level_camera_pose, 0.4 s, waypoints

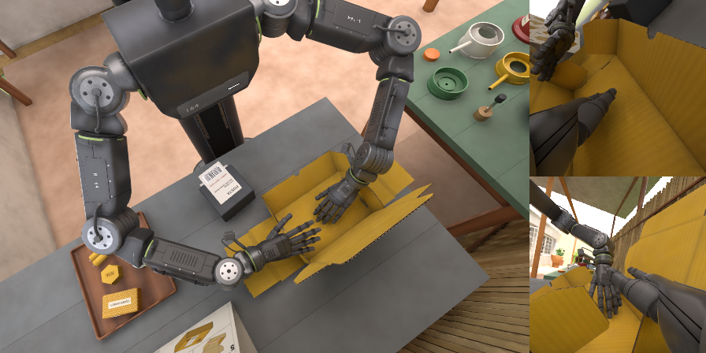R 21 743 152, 38 68 63, 87 -50 2, 41, tips 58 74 73, 29 123 78, 5 132 82, -19 123 80, -39 105 69. L 172 798 253, 11 99 9, 73 -14 66, 26, tips 47 -87 63, 23 -121 81, 3 -130 84, -15 -122 80, -33 -104 71. Base. Camera 800, -5 92 38, 100 6 0
R505686288538568563587450502041t500500500i500500500m500500500r500500500l500500500 L543699313511599509573486566026t500500500i500500500m500500500r500500500l500500500 B500500500

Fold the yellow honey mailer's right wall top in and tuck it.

R503689291538568563586448503041i500500501r500500499l496498502 L546687318509599508575488565011t501500500i499500500m501532523r500502503l500499499
